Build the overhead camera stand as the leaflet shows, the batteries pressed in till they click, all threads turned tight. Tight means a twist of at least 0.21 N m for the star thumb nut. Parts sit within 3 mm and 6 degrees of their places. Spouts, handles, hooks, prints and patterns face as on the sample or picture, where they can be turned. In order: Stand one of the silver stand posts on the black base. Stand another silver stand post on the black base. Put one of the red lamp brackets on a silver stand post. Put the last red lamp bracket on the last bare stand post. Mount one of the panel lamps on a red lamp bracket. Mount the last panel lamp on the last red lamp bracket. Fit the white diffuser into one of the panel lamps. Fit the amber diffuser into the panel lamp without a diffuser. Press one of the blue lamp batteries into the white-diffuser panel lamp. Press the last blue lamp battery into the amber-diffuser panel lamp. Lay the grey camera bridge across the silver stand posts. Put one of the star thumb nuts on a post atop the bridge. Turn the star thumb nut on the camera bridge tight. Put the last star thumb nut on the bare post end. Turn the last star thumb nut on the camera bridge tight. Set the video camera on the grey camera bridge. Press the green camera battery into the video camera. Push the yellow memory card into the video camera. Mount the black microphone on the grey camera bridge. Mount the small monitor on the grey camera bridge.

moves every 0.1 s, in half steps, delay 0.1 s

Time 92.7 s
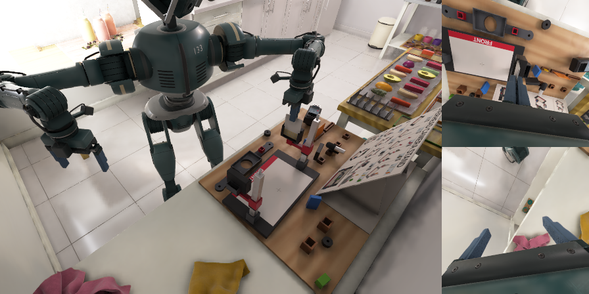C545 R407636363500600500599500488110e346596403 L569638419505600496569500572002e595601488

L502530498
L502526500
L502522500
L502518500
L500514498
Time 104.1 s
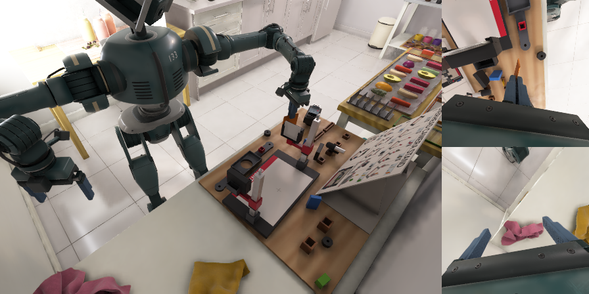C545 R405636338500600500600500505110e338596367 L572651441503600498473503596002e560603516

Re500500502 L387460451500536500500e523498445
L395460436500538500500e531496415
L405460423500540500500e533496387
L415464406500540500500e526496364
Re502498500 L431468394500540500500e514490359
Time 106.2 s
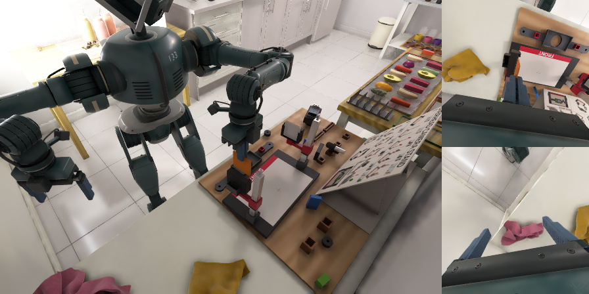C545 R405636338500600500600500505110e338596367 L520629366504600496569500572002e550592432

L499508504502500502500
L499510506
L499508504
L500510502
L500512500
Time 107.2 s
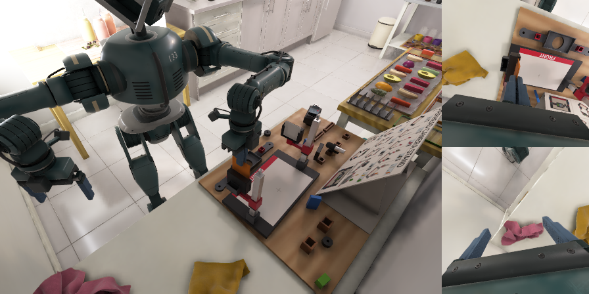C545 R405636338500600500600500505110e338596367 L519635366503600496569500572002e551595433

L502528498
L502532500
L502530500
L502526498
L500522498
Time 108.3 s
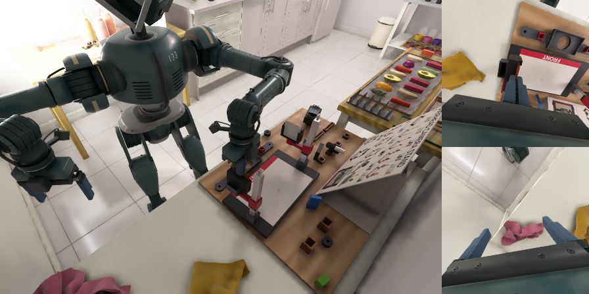C545 R405636338500600500600500505110e338596367 L520645366503600496569501572002e552600433

hold
L500502498
hold
hold
hold
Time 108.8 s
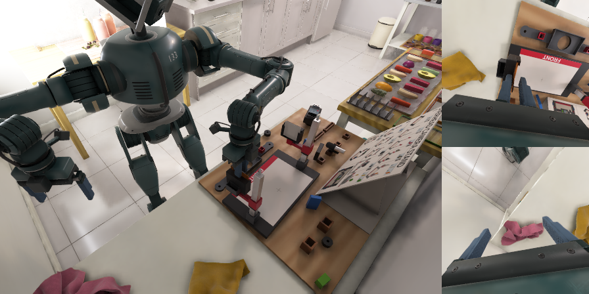C545 R405636338500600500600500505110e338596367 L520645366503600496569500572016e552600433

L500486500500500500520
L498470502
L498452502
L501444504
L518454516500502500500
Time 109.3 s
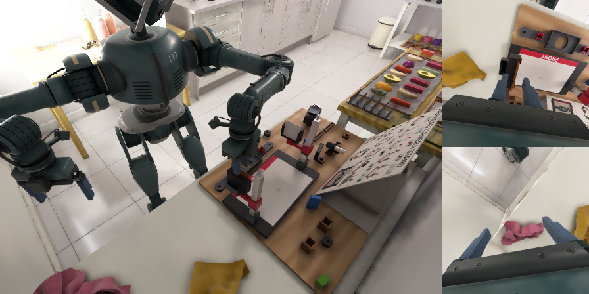C545 R405636338500600500600500505110e338596367 L520638366503600496569501572036e551596433

L538474533
L565488555502504502500
L586496572502506502500e550504583
L597502579502508500500e548502595
L596502581502508500500
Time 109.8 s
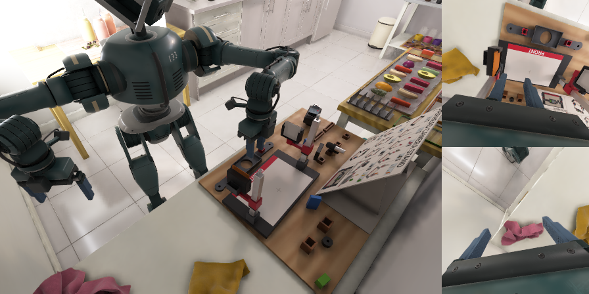C545 R405636338500600500600500505110e338596367 L533632377502600497571501570036e559596446

L594500581502508500500
L598500581502506500500
L600500582502506500500
L596502581502508500500
L596502581502508500500
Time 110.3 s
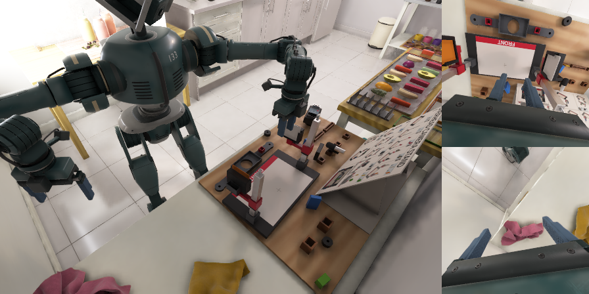C545 R405636338500600500600500505110e338596367 L560633400501600497576501565036e568598472

L597502579502506500500e498498574
L597510579502506502500
L593524579502508502500
L580552569502508500500
L562580552502508498500
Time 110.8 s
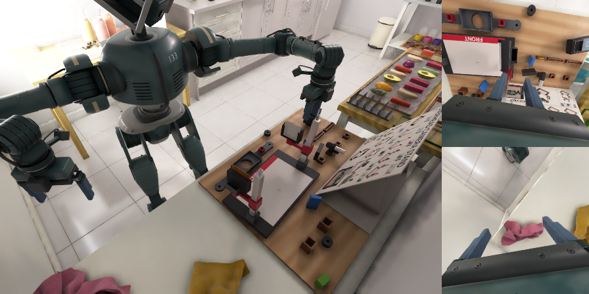C545 R405636338500600500600500505110e338596367 L586635422500600498581502559036e567600493

L540598533500508498500
L523606521500506500500
L513596512
L505578507500502500500e500508502
L502550502
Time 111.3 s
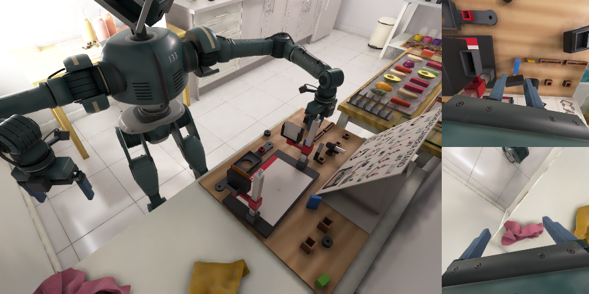C545 R405636338500600500600500505110e338596367 L596661431500600499584501555036e566606500

L502530500
L500516500
hold
hold
hold
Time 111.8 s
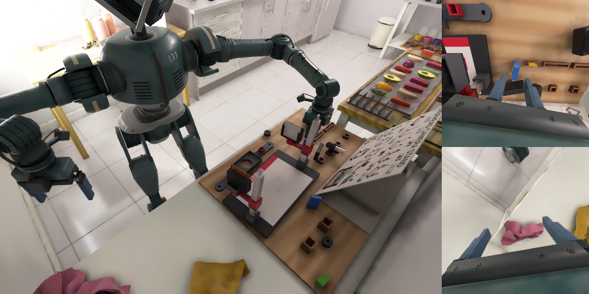C545 R405636338500600500600500505110e338596367 L597669431500600499584501554036e566607500

hold
L500512500
L500526500
L500534500502500500500
L500534500
L498530500
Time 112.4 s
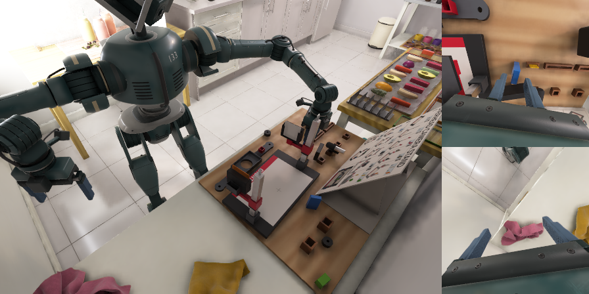C545 R405636338500600500600500505110e338596367 L597674431500600499584500554036e566608499

L500524500
L500512500
L500504500
hold
hold
L500500500500500500470
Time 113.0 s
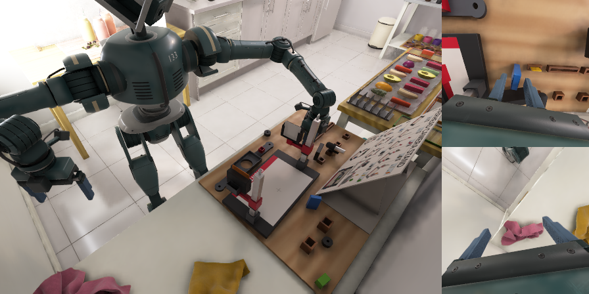C545 R405636338500600500600500505110e338596367 L597678431500600500584500554036e566609498

hold
hold
hold
hold
hold
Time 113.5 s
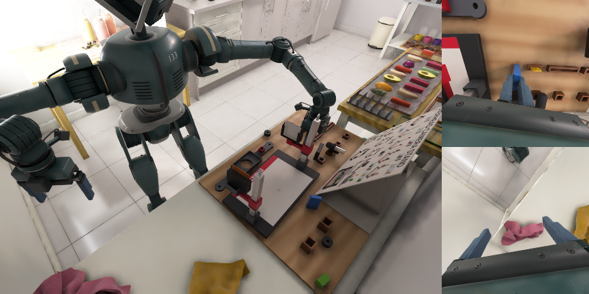C545 R405636338500600500600500505110e338596367 L597678431500600499584500554013e566609498

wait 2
L500484500
L500468500
L500446500
L496428499500498500500
L490406497500496500500
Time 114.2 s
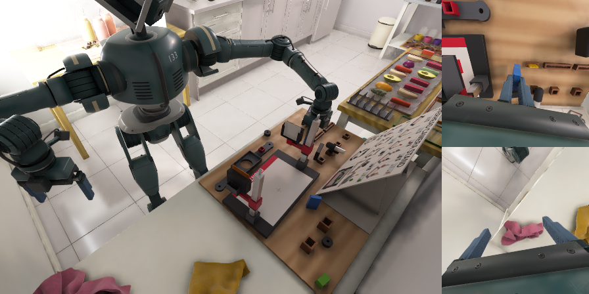C545 R405636338500600500600500505110e338596367 L596667431500600499584501555013e566607500

L485392494498496500500
L473384488498492500500
L460382485498486500500
L444396481496482499500e501474490
L436416480496480499500e501476490
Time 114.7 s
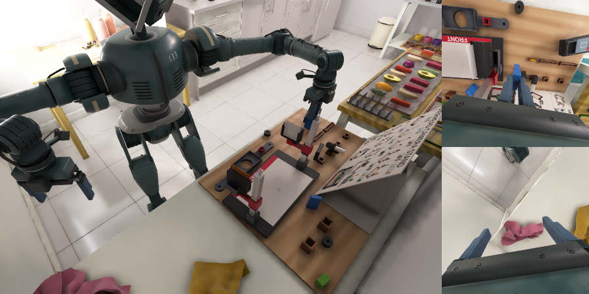C545 R405636338500600500600500505110e338596367 L587637428501600497578502563013e566601499

L440438480496482499500
L452460484498486502500
L469484488498490502500
L485504494498494500500
L494508497
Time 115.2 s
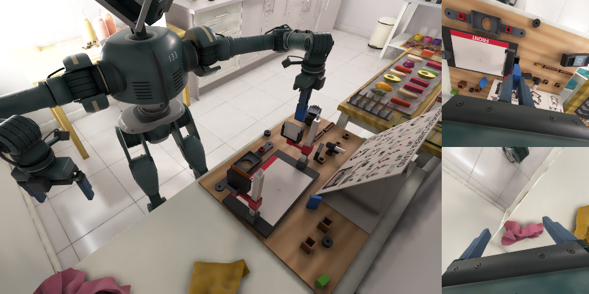C545 R405636338500600500600500505110e338596367 L576628424501600494570503571013e567599497

L498504500
hold
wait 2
L500504502
L499508504
L499510504
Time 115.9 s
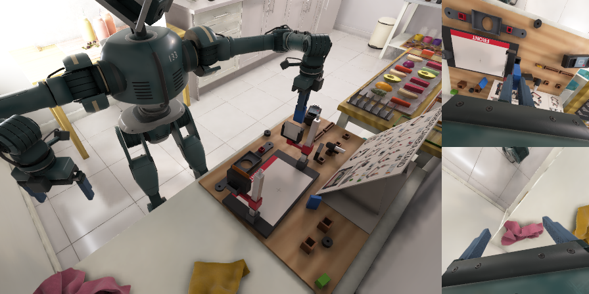C545 R405636338500600500600500505110e338596367 L575629425501600494570503572013e566599498

L500510502
L500516500
L500524498
L502530498
L502532498
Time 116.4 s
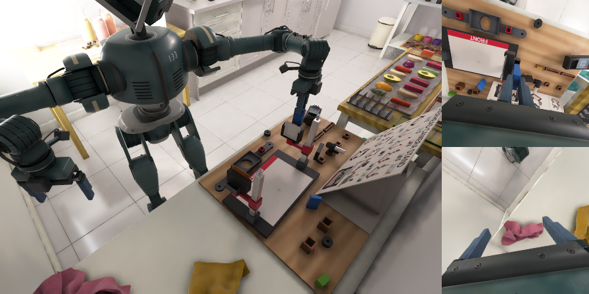C545 R405636338500600500600500505110e338596367 L575633425502600494570503572013e566600499

L500528500
L500522500500500498500
L500520500
L500518498
L500516498
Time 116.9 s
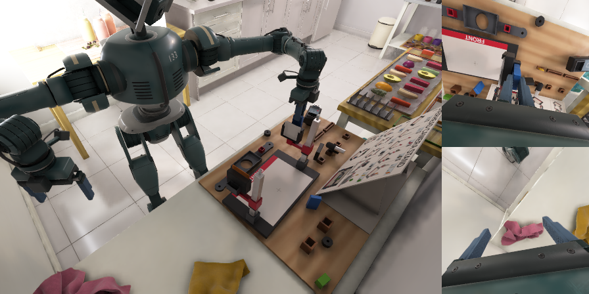C545 R405636338500600500600500505110e338596367 L576641425502600495570502572013e566602500

L500516498
L500514498
hold
hold
L500512498498500502500
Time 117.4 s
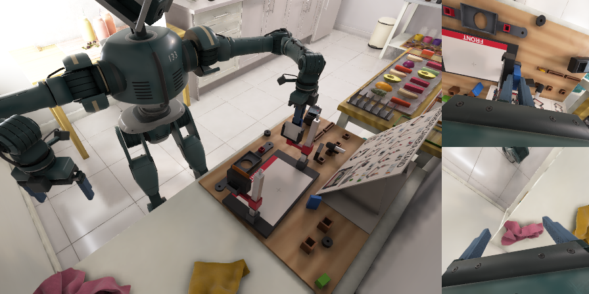C545 R405636338500600500600500505110e338596367 L576643425502600495570502572013e566602500

L498520498498500504500
L499526496495500505500
L499528494493500507500
hold
L497518494
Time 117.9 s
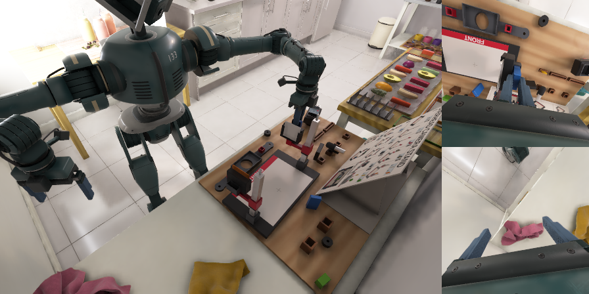C545 R405636338500600500600500505110e338596367 L576645425499600492569506572013e566603501

hold
hold
hold
L499510494500502500500
L501504496502502498500
L500500498502500496500
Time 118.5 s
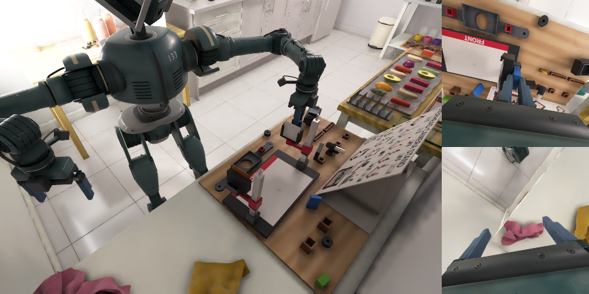C545 R405636338500600500600500505110e338596367 L576645424500600493570505572013e566603501

L500496498502500496500
L500494500
L502492500
hold
hold
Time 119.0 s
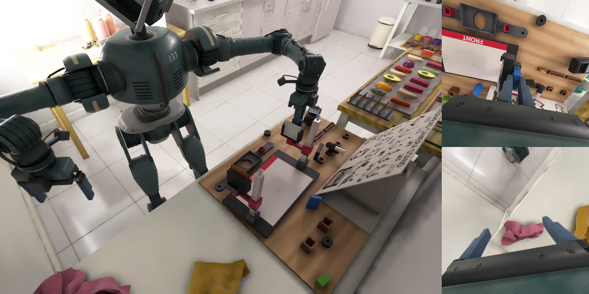C545 R405636338500600500600500505110e338596367 L576644424502600495570502572013e566603500

hold
L500502500
L500504500
L500506500
L500506500
hold
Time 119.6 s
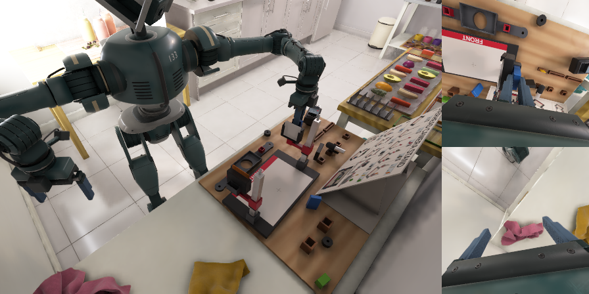C545 R405636338500600500600500505110e338596367 L576645425502600495570503572013e566603500

hold
L500502500500500500514
hold
hold
hold
hold
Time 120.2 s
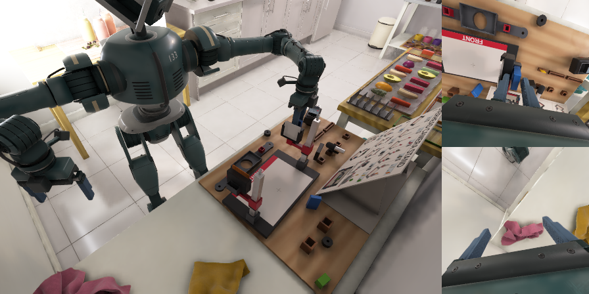C545 R405636338500600500600500505110e338596367 L576645424502600495570503572027e566603500

hold
L500488500500500500509
L500472500
L498454500
L496446498
L492456483500496498500e503482478
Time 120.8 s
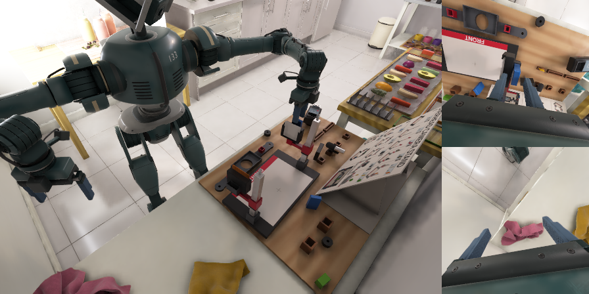C545 R405636338500600500600500505110e338596367 L576639425502600495570503572036e566602499

L485470462500494498500
L474486434500490498500
L469502409500486498500
L479524394499480496500
L496540389499474494500
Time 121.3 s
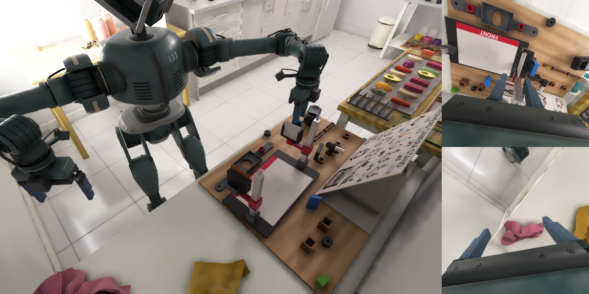C545 R405635338500600500600500505110e338596367 L571632411503600495564502577036e568598485

L512554393497470494500
L525564398497470492500
L534570406497470492500
L538572408495470491500
L538570412495470491500e466520417
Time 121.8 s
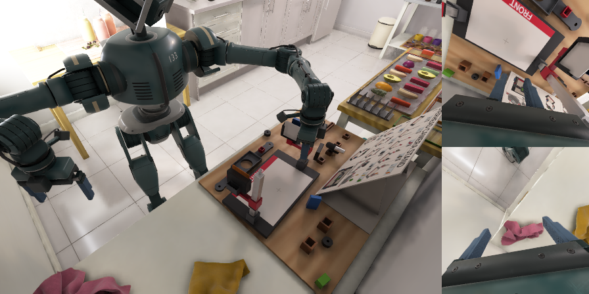C545 R405636338500600500600500505110e338596367 L574647383510599496542499591036e565603458

L537568420495472493500e460520416
L530562441495480495500e466522439
L523558465497488496500
L516540482
L509526495
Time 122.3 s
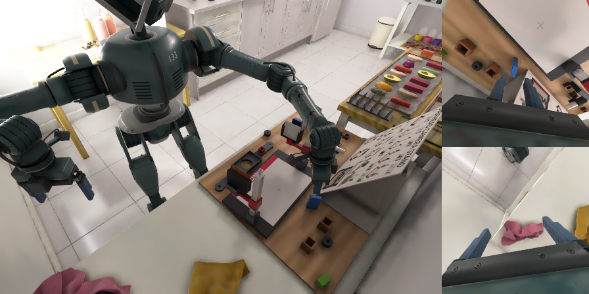C545 R405636338500600500600500505110e338596367 L583664364516599496521501598036e556609439

L504514499
hold
hold
hold
L500500500500498500500
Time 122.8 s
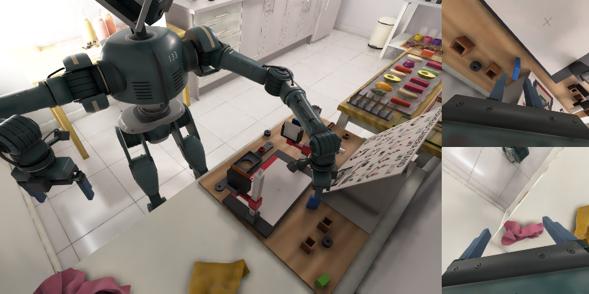C545 R405636338500600500600500505110e338596367 L584668363517598496521501598036e555610438

L500500500
hold
hold
L504512501500502500500
L506526501
L506534501
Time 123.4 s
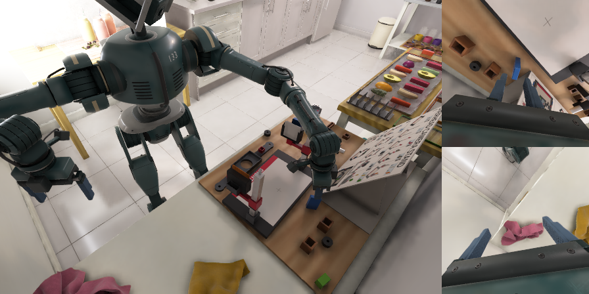C545 R405636338500600500600500505110e338596367 L584670363517598496520501598036e554612437

L506534499
L504530499
L502524498
hold
L500504500
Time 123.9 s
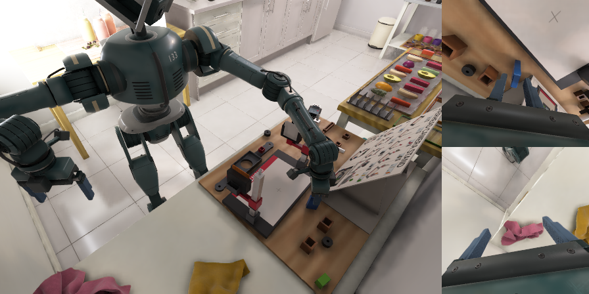C545 R405636338500600500600500505110e338596367 L585677363517598496521501598036e553615436

hold
hold
hold
L500500500500500500471
hold
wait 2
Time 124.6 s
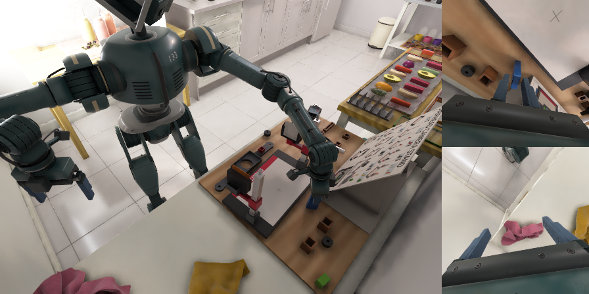C545 R405636338500600500600500505110e338596367 L585678363517598496521501598018e553615436

hold
hold
hold
hold
L500486500
L500470500
